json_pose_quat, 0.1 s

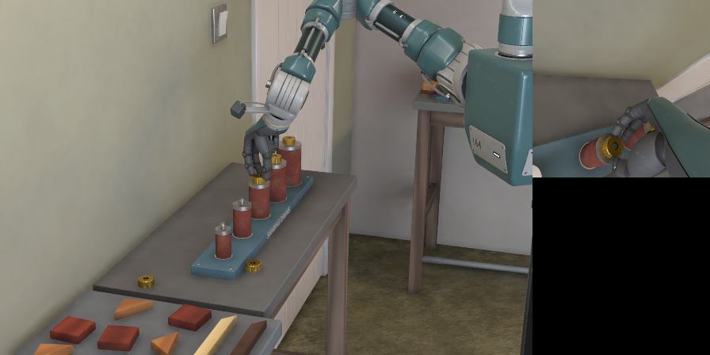R 455 -323 121, -1 0 -100, 20 -98 -1, 25, tips 10 26 124, 25 66 125, 5 66 126, -10 43 56, -22 42 51. Base. Camera 895 1415 752, -24 -91 -34, -97 25 0
{"arm": {"position": [0.455, -0.323, 0.121], "rotation": [0.002, -0.995, -0.099, 0.003], "gripper": 0.025, "thumb": [0.010, 0.026, 0.124], "index": [0.025, 0.066, 0.125], "middle": [0.005, 0.066, 0.126], "ring": [-0.010, 0.043, 0.056], "little": [-0.022, 0.042, 0.051]}, "base": [0.000, 0.000, 0.000]}

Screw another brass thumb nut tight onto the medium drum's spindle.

{"arm": {"position": [0.456, -0.318, 0.134], "rotation": [-0.003, -0.992, -0.129, 0.004], "gripper": 0.035, "thumb": [0.012, 0.019, 0.124], "index": [0.024, 0.074, 0.125], "middle": [0.005, 0.074, 0.126], "ring": [-0.010, 0.041, 0.059], "little": [-0.022, 0.040, 0.053]}}
